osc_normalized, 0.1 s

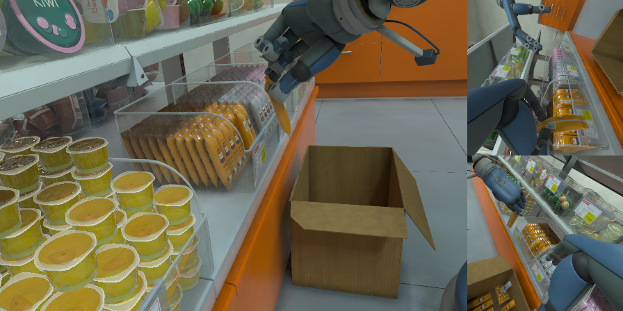R 547 -416 295, 0 0 -100, 82 58 0, 154, tips 26 -17 196, 37 167 198, 7 168 200, -22 168 194. L 665 1 230, 72 7 -69, -31 92 -24, 5, tips 29 -51 176, 32 -95 179, 11 -69 118, -18 -65 105. Camera 500 713 395, 31 -87 -38, -95 -29 -9

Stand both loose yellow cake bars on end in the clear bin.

[0.000, 0.000, 0.000, 0.000, 0.000, 0.000, -1.00, 0.000, 0.000, 0.000, 0.000, 0.000, 0.000, 0.000, 0.000, 0.000, 0.000, 0.000, 0.000, 0.020, -0.068, 0.014, 0.090, -0.044, -0.132, 0.97, 0.000, 0.000, 0.000, 0.000, 0.000, 0.000, 0.000, 0.000, 0.000, 0.000, 0.000, 0.000]
